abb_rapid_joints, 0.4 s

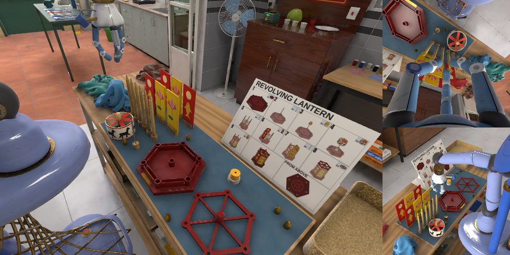R joints -9 -3 3 110 0 73 -78, 389 73 1166, 0 0 -100, 0 100 0, 19, tips 0 -18 147, 15 9 147, -15 9 147. Torso joints 578. Base. Camera 187 -594 1396, 49 61 -62, 80 -60 4
MoveAbsJ [-9.0,-3.3,3.4,110.1,0.1,73.2,-77.6], vmax, fine, tool0;
g_MoveTo 18.6;
Set_thumb [0.0,-17.6,146.8];
Set_index [14.8,8.7,146.7];
Set_middle [-14.8,8.7,146.7];
Set_torso [577.5];
Set_base [0.0,0.0,0.0];

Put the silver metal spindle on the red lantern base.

MoveAbsJ [-8.5,-2.7,2.9,112.8,0.1,69.8,-78.6], vmax, fine, tool0;
g_MoveTo 18.9;
Set_thumb [0.0,-17.7,146.8];
Set_index [14.9,8.7,146.9];
Set_middle [-14.9,8.7,146.9];
Set_base [0.0,-0.1,0.0];
